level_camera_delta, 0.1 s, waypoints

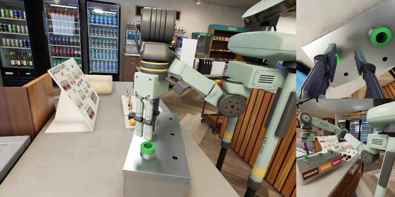R 18 216 378, 0 100 0, 52 0 85, 34. Base. Camera 397, 3 34 94, 100 -8 0

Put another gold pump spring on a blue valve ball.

R496500601500500500499 B500500500
